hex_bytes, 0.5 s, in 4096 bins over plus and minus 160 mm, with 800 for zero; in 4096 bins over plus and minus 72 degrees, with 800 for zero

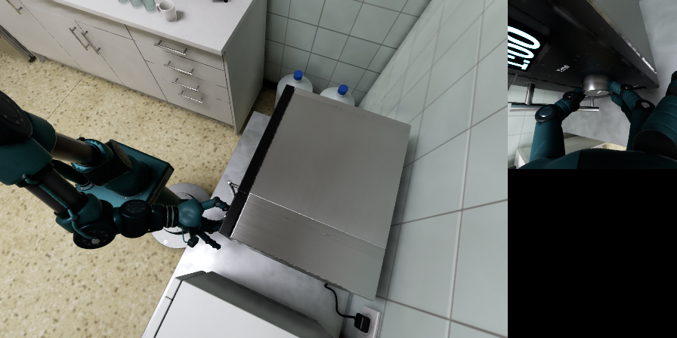R -89 715 123, 87 47 13, -28 71 -65, 36, tips 0 -20 145, 35 103 128, 12 31 148, -12 38 147, -35 74 147. Camera 1752, 0 94 35, 100 0 0

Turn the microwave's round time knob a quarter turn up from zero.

8108067EC8B07F98D3D5B80080D804800800800800800800800800800800800800
